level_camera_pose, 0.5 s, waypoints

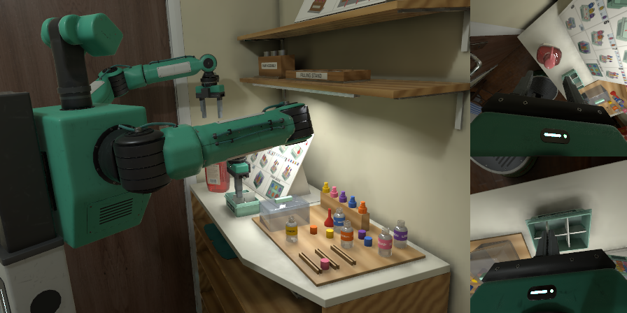R -16 475 1302, 0 100 -1, -32 1 95, 2. L -108 219 1559, 1 100 0, 90 -1 -44, 64. Base. Camera 1347, -2 25 97, 100 6 0
R496619576500600499468501595002 L473555640501600500590499456064 B500500500

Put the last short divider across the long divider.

R496622576500600499469501595000 L473555640500600500590500456064
